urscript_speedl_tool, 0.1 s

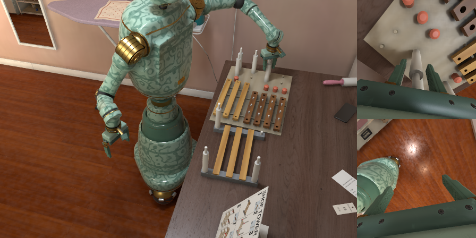R -314 1185 1049, 0 100 0, -59 0 -80, 110. L 489 1194 1648, 0 100 0, -96 0 -26, 45. Base. Camera 1305, -2 70 72, 100 3 0

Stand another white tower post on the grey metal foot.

speedl(in_tool([0.000, 0.000, 0.000, 0.00, 0.00, 0.00]), a=5) # right
rq_move(0) # right
speedl(in_tool([-0.003, 0.002, 0.000, 0.00, 0.00, 0.00]), a=5) # left
rq_move(151) # left
set_base([0.000, 0.000, 0.00])
